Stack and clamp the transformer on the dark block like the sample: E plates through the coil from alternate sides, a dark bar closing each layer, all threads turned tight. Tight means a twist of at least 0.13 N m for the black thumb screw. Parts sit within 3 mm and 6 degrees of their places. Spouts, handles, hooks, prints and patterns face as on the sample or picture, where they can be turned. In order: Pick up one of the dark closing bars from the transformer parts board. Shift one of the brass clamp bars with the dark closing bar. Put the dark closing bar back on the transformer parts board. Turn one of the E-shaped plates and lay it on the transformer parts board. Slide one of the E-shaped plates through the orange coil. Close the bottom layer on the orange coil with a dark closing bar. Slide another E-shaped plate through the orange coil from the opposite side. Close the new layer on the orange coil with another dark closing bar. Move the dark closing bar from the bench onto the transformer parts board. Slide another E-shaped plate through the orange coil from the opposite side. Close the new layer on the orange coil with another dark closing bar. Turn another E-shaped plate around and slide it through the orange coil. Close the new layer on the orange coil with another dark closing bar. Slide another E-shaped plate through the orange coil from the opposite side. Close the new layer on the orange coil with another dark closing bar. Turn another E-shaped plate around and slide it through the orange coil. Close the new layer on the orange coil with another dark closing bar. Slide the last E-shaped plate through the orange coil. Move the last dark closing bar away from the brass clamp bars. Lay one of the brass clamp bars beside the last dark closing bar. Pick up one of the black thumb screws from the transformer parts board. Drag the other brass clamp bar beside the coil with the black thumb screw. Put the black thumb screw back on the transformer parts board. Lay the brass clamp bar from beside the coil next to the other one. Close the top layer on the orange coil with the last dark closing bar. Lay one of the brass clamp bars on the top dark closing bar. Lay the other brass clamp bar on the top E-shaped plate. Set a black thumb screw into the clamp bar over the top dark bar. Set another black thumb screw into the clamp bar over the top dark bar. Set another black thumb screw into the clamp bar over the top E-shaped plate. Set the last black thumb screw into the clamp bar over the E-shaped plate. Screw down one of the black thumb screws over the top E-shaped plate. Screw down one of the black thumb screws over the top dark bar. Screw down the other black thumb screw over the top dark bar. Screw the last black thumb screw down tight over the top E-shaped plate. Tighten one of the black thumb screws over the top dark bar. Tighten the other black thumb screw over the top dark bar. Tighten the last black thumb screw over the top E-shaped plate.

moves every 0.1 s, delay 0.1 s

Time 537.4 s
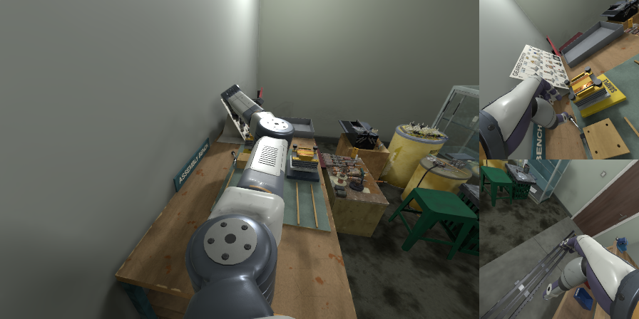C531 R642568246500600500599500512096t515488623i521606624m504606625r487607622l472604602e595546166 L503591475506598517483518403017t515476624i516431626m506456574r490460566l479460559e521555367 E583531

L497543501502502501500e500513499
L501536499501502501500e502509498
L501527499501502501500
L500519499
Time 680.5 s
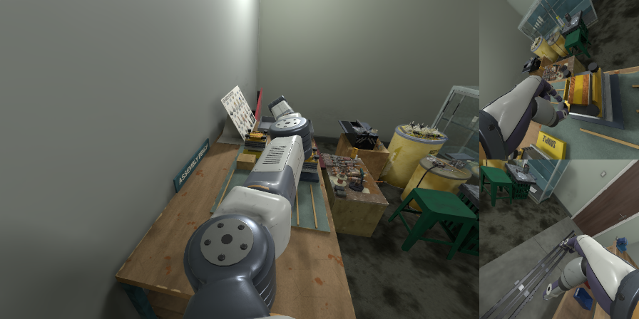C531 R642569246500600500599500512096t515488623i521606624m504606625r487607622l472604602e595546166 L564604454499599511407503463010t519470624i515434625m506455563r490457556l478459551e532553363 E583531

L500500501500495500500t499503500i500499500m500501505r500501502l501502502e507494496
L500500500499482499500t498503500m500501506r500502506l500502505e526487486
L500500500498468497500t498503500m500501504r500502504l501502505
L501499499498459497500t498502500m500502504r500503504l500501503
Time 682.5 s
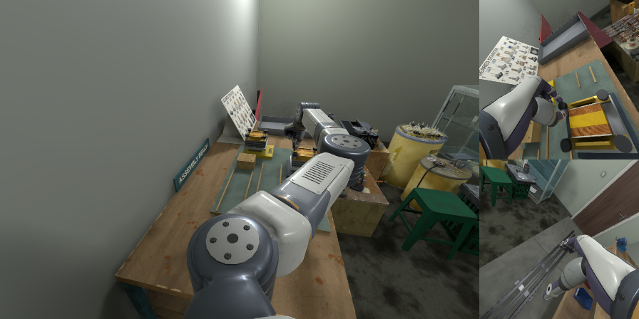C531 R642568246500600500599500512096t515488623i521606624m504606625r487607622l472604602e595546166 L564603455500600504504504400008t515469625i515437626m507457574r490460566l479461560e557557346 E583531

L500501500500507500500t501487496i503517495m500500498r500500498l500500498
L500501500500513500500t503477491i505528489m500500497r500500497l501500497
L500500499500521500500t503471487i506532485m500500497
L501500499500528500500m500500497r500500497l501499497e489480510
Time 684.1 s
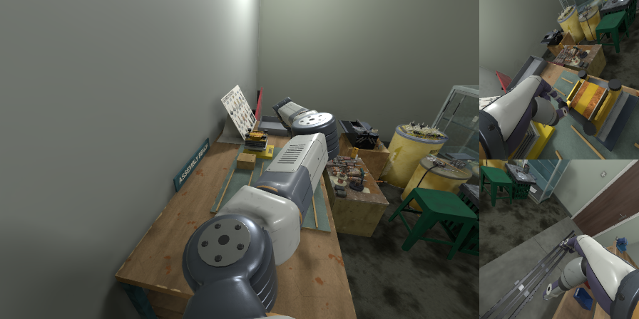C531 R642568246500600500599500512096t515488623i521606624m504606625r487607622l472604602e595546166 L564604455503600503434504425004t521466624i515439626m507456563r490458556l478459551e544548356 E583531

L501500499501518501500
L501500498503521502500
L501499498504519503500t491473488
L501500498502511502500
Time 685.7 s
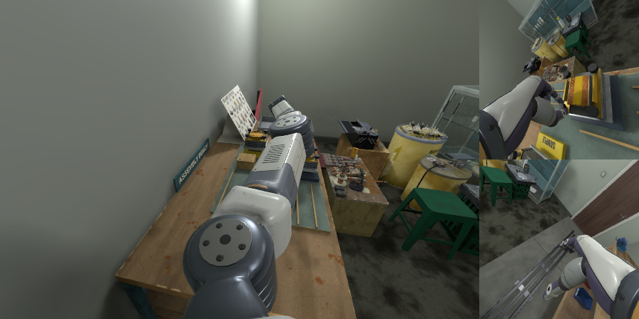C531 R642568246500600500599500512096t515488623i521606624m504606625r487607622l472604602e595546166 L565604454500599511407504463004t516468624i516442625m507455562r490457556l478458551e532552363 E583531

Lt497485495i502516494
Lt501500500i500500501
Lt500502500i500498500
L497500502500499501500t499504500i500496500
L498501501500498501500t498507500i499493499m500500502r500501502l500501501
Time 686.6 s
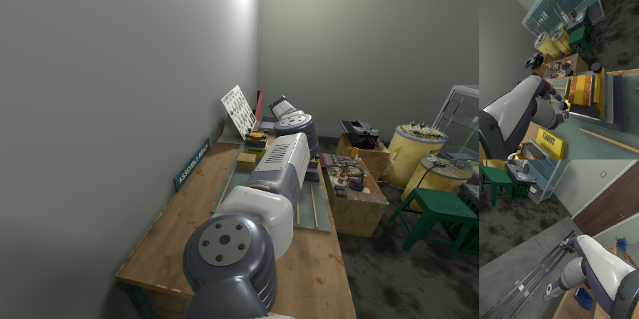C531 R642568246500600500599500512096t515488623i521606624m504606625r487607622l472604602e595546166 L564604455499599511412505452016t516475624i515432625m507456568r490460559l478460553e537550360 E583531

L501500500498454498500i500502500m500500502r500501505
L500500501498452497500m500500502r500501504
L499500501498453497500i500501500r500500502
L499500501498456497500m500500502r500500501e515520488
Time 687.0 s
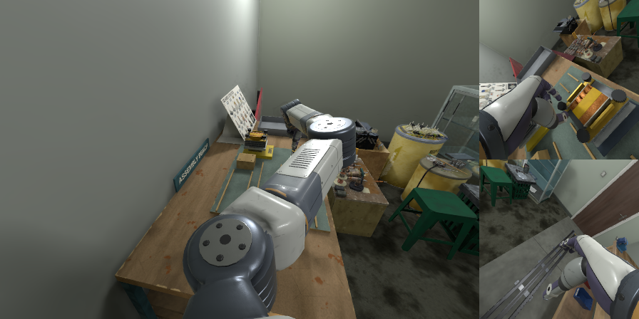C531 R642568246500600500599500512096t515488623i521606624m504606625r487607622l472604602e595546167 L564603454499600506458505409015t516474624i515432625m506456571r490460565l479461559e553549350 E583531

L500500501499464498500m500500502
L501500501500480499500m500500502
Lm500500502
hold
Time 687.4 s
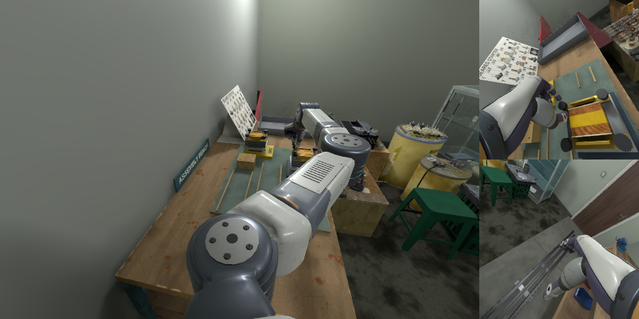C531 R642568246500600500599500512096t515488623i521606624m504606625r487607622l472604602e595546166 L564603455500600504506504400015t515474624i515432625m506456573r490460566l479460559e557557346 E583531

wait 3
Lt501500501
L501500499
hold
hold
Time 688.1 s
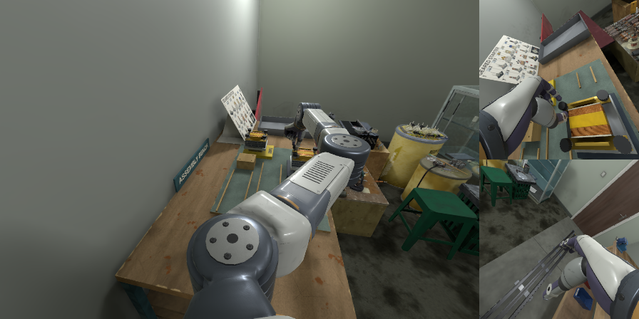C531 R642568246500600500599500512096t515488623i521606624m504606625r487607622l472604602e595546166 L564603454500600504506504400015t515474625i515432625m506456574r490460566l479460559e557557346 E583531

hold
Lt501494500i500505500
hold
L501500500499501500500t500494500i500506500
Lt500494500i501506500
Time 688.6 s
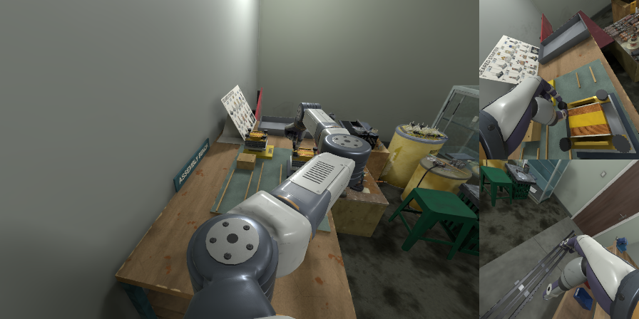C531 R642568246500600500599500512096t515488623i521606624m504606625r487607622l472604602e595546166 L565603454500600504506504400008t515469625i515435626m506456574r490460566l479460559e557557346 E583531

L500500500500502500500t500494500i500501500
L500501500500503500500t501489496i502512496m500500499r500500499l500500499
L500501500500506500500t503478491i504523491m500500497r500500497l500500497
L500501501500510500500t504470485i506532485
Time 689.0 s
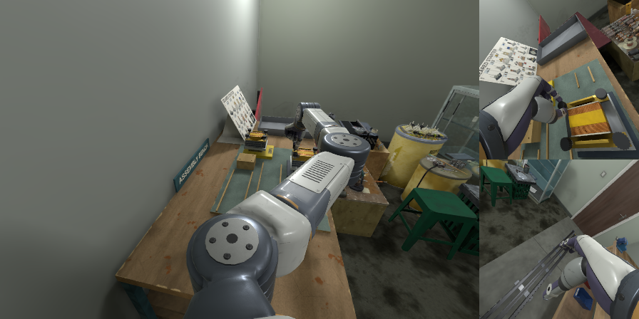C531 R642568246500600500599500512096t515488623i521606624m504606625r487607622l472604602e595546167 L565603454500600503502503400005t515466625i515437626m506456574r490460565l479460559e557556347 E583531

L500500500500518500500m500500497r500500497
L500500500500526500500t502470486m500500497r500500497l501500498e491482506
L500500500500531500500m500500497l501499498
L501500500500532499500t499471487m500500497r500500497l501499498
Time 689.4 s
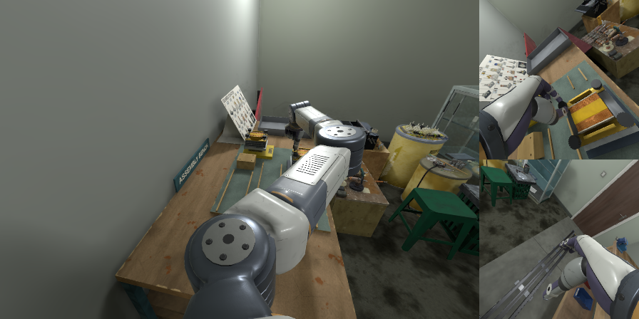C531 R642568246500600500599500512096t515488623i521606624m504606625r487607622l472604602e595546166 L564604454501600503474503404003t519465624i515438625m507456570r490460561l479460556e555552348 E583531

L501500500500532500500t497471487m500500497l500500498
L501499500500530500500m500500497r500499497l500500498
L501499500500519500500
L501499499500508499500t493472487m500500497l500499498
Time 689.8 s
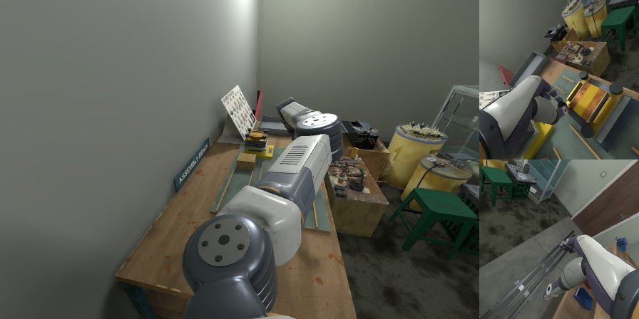C531 R642568246500600500599500512096t515488623i521606624m504606625r487607622l472604602e595546166 L564604454502600503436503423002t523464624i515438625m507456566r490459558l479460553e546548355 E583531

hold
Lm500499497r499499499
L498499501500501500500
L498499501500509500500
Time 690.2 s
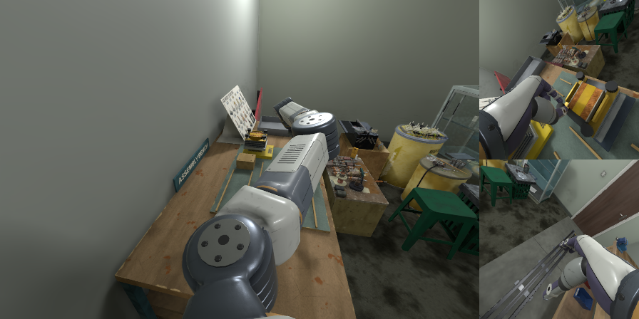C531 R642568246500600500599500512096t515488623i521606624m504606625r487607622l472604602e595546166 L565604454503600503434504425002t519464624i516440625m507455563r490459557l478459552e544548356 E583531

L498499501501517501500t495472487r500499499l500499499
L498500501503520502500
L497500501505521503500
L496500502506522504500t495471486i504524488
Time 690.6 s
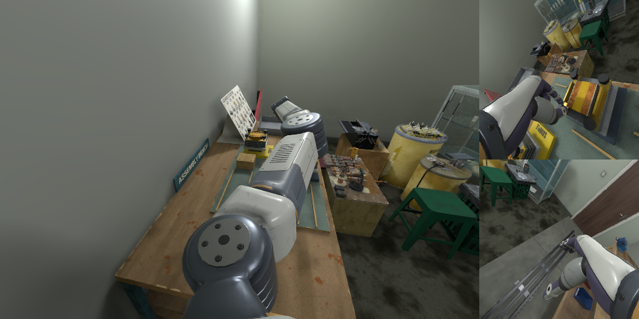C531 R642568246500600500599500512096t515488623i521606624m504606625r487607622l472604602e595546167 L565604454502600505418504442000t519464624i516443624m507455563r490458556l478458551e538549360 E583531

L496500502506521504500
L496500502504513502500t499472487i505525488r500499500
hold
L497500502
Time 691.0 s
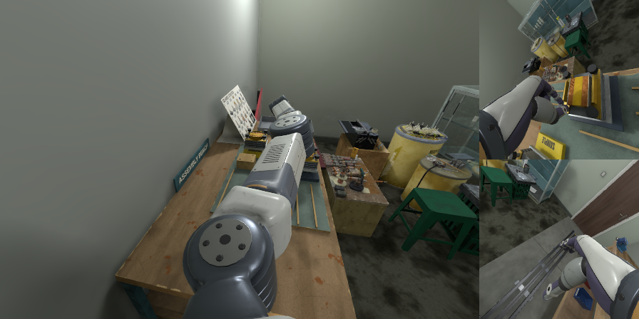C531 R642568246500600500599500512096t515488623i521606624m504606625r487607622l472604602e595546166 L565603454500599511407504463000t523460623i516443624m507455562r490457556l478458551e532551363 E583531

hold
Lt496488494
Lt494496498i503515493m500500502r500501502l500501501
L494500501500499501500t491512504i500500499m500501507r500503504l501502505
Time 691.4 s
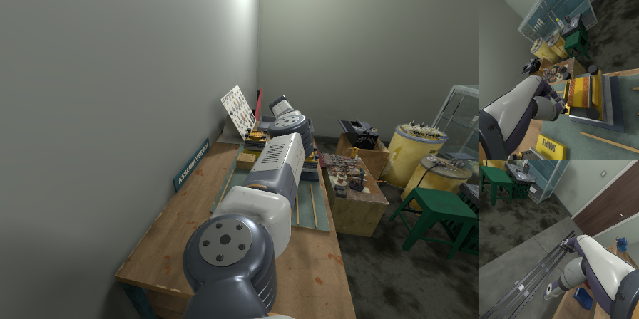C531 R642568246500600500599500512096t515488623i521606624m504606625r487607622l472604602e595546166 L566603454500599511407504464000t525449618i516445623m507455562r490457556l478458551e531552363 E583531

L494500501500498501500t491524506i499488502r500502508l501503506e500496500
Lt490526506i498488502m499501509r500501505l501502507
L494502502500498501500t489528506
L494504503500495501500t488526504m500501504r500500502l500500502
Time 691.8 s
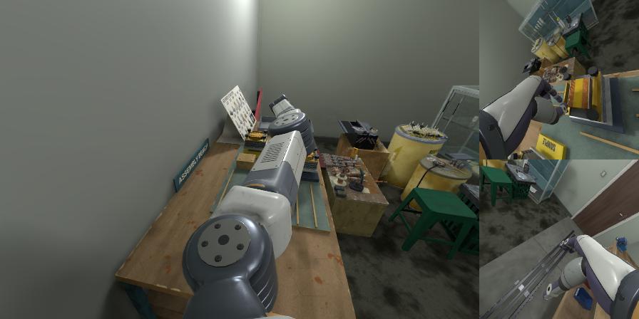C531 R642568246500600500599500512096t515488623i521606624m504606625r487607622l472604602e595546167 L565603454500599511407504463004t521464623i515435625m506456572r490459563l479461558e532550363 E583531

L498503503499482499500t494511501m500500502l500500501
L501500500498467498500t500499500i500499500r500500502
L502498498498458497500t502493500r500500502e544489472
L501499499498454497500t503494500
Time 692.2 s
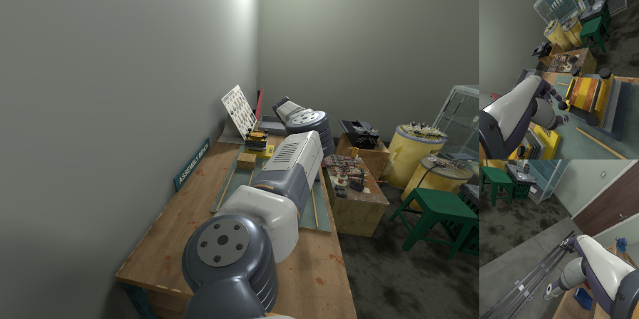C531 R642568246500600500599500512096t515488623i521606624m504606625r487607622l472604602e595546166 L565604454499600509424505435020t513479625i515432626m506457575r490459565l479461559e541548357 E583531

L499500501498452497500
L498502502498453497500t501498499
L500501501498455497500
L500500500499463498500
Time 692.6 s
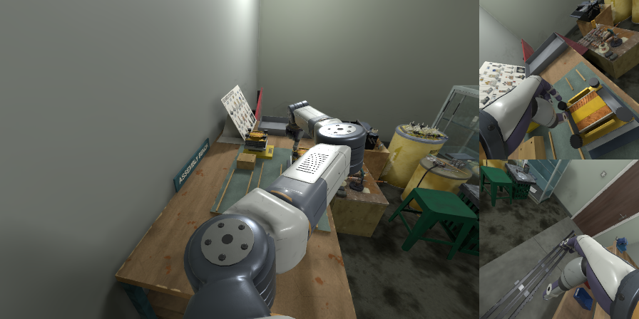C531 R642568246500600500599500512096t515488623i521606624m504606625r487607622l472604602e595546166 L564604454500600505481504402015t515474625i515432626m506456575r490459566l479461559e555551348 E583531

L500500500500480500500
L500500500500493500500
hold
Lt501501501
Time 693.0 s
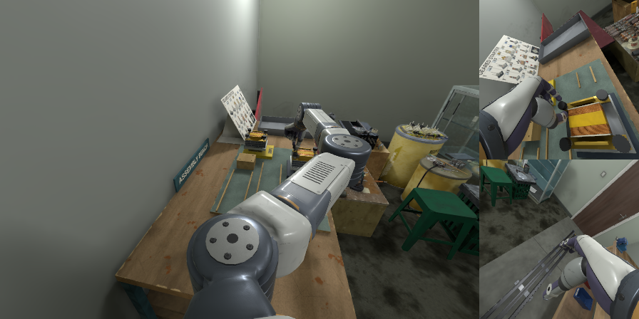C531 R642568246500600500599500512096t515488623i521606624m504606625r487607622l472604602e595546166 L564603454500600504507504400014t514474624i515432626m506456575r490459566l479461559e557557346 E583531

Lt501496501i500506500
Lt501496500
L500500500500501500500t501494500i500506500
Lt500494500i500501500
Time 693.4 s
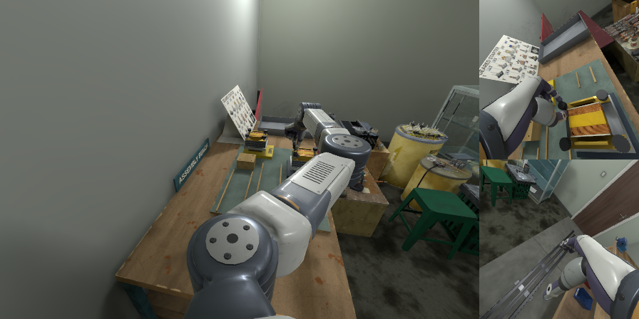C531 R642568246500600500599500512096t515488623i521606624m504606625r487607622l472604602e595546166 L564603454500600504506504400010t515471625i515436626m506456575r490459566l479461559e557557346 E583531

L500500500499501500500t500495500
L500500500499502500500t500498499i501505499
L500501500500504500500t502487495i503518494m500500498r500500498l500500499e500495499
L500501500501507500500t503476490i505528488m500500497r500500497l501500497e501492500
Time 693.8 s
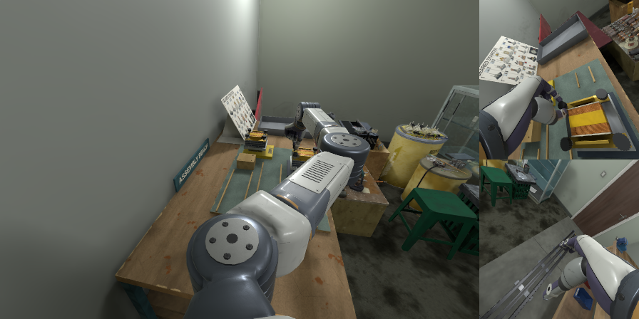C531 R642568246500600500599500512096t515488623i521606624m504606625r487607622l472604602e595546166 L564603454500600503504503400006t515467625i515436626m506456575r490459566l479461559e556556347 E583531

L501500500500513500500t503470487i506532485m500500497
L501500500500521500500m500500497r500500497l501499497
L501500500500528500500m500500497r500500497l501500497
L501500499500531500500m500500497
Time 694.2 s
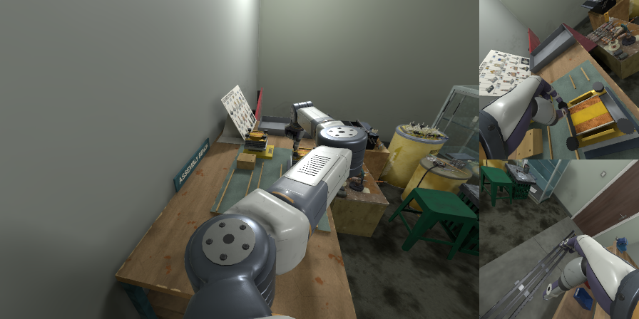C531 R642568246500600500599500512096t515488623i521606624m504606625r487607622l472604602e595546166 L564604454500600504481504402004t518466624i515438625m506456571r490459562l479461556e555552347 E583531

L502500499500532499500t498472487m500500497r500500497l500500498
L502500499500532499500
L501499500500527500500t496473488m500500497r500499497l500499498e473493518
L501499500500516500500
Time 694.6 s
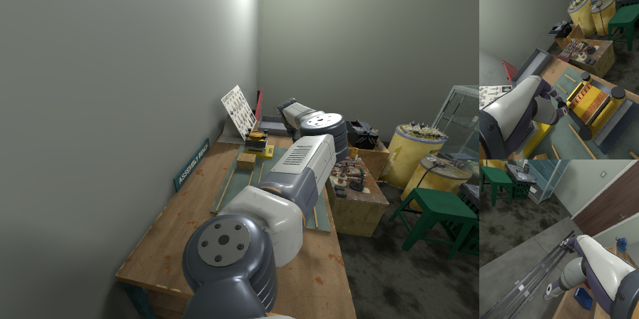C531 R642568246500600500599500512096t515488623i521606624m504606625r487607622l472604602e595546166 L564604454502600503441504419003t522465623i515438625m506456568r490460559l479461553e548547353 E583531

Lt493474488m500500497
Lt492473488i506531485m500500497r499499498l500499499
hold
L502499499500503500500
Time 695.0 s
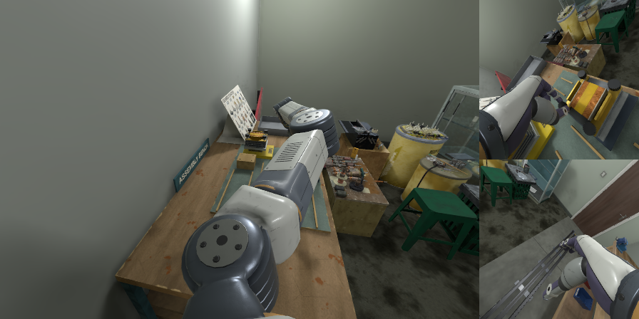C531 R642568246500600500599500512096t515488623i521606624m504606625r487607622l472604602e595546166 L564604455502600503434504425003t522465624i515438625m507456564r490458557l479459552e543546356 E583531

L501499499500512500500t491473488m500499499r500499499l500499499
L502500499500519500500
L499500500503521502500
L498500501504518503500
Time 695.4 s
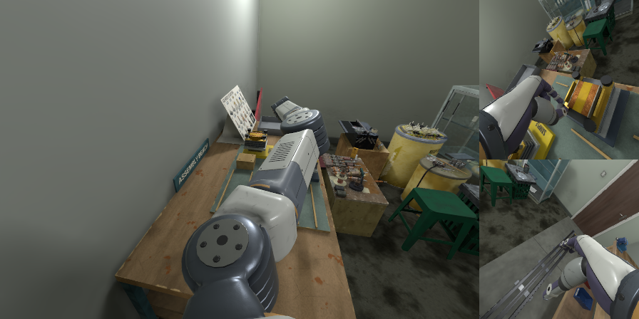C531 R642568246500600500599500512096t515488623i521606624m504606625r487607622l472604602e595546167 L565604454503600503421504438001t518465624i517444624m507455563r490458556l478458551e538548359 E583531

L496500502503510502500t495472487i505524488r500499500
hold
L496500503
hold
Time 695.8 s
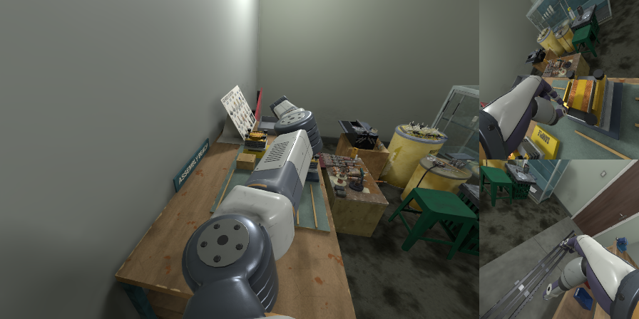C531 R642568246500600500599500512096t515488623i521606624m504606625r487607622l472604602e595546167 L565604454501600506414504450001t519465624i516443624m507455563r490457556l478458551e535549361 E583531

Lt496483493i503516493
Lt499497499i500503499
Lt500502500i500498500
L496500503500498501500t500503500i500496500
Lt498507500i500493500m500500502r500501501l500501501
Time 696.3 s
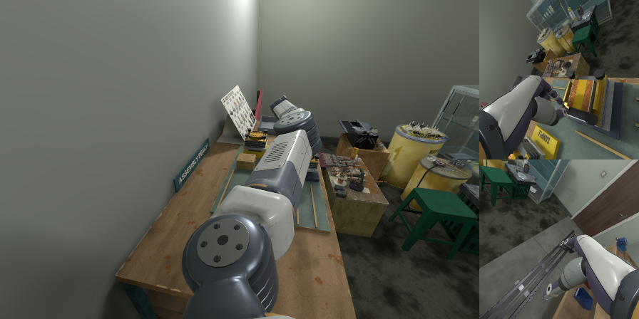C531 R642568246500600500599500512096t515488623i521606624m504606625r487607622l472604602e595546166 L565603454501600506414504450004t520467624i516442624m507455563r490457556l478458551e535549361 E583531

L497501501500498501500t496507500i499492501m500499504r500500503
L498501501500490500500t496506500i499491501m500502507r500501504l500501504
L500501501499473499500t497502500i499497501m500503506r500503505l500501503
L501500500499458498500m500501506r500502506l501502506
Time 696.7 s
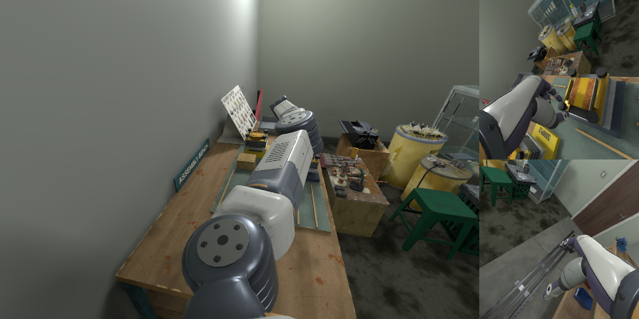C531 R642568246500600500599500512096t515488623i521606624m504606625r487607622l472604602e595546166 L565604454500600506417504444015t517474624i515433625m507455567r490457559l478459552e537548360 E583531

L501499499499453499500m500500505r500500504l501501504e542501470
L500499499499453499500r500499503l501501504
L499500501499455499500r500500502
L499501501500458499500l500500502
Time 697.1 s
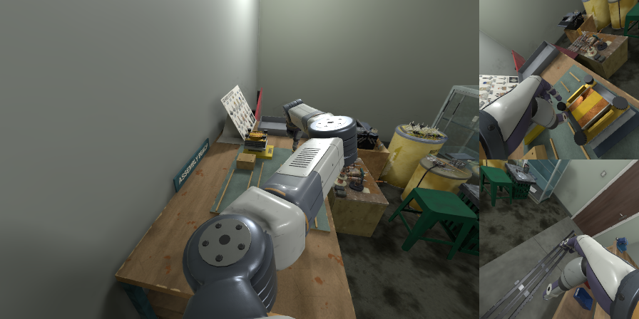C531 R642568246500600500599500512096t515488623i521606624m504606625r487607622l472604602e595546167 L565603454500600504465504406015t515475624i515432626m507457574r490459564l479461558e553549350 E583531

L500501501500472499500
L500500500500488500500
L500499500500497500500
hold
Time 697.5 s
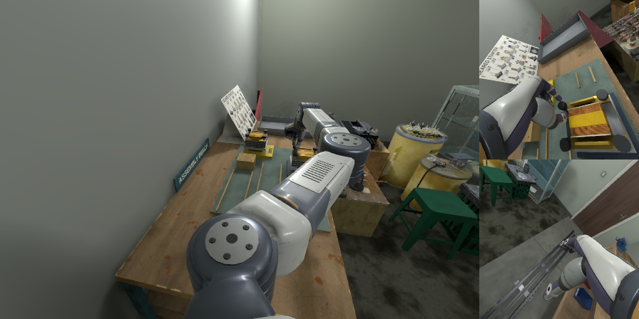C531 R642568246500600500599500512096t515488623i521606624m504606625r487607622l472604602e595546166 L564603454500600504506504400015t514474624i515432626m507457574r490459566l479461560e557556346 E583531

hold
Lt500497501i500505500
L501501500500501500500t500496501i500506500
Lt500495500i500506500
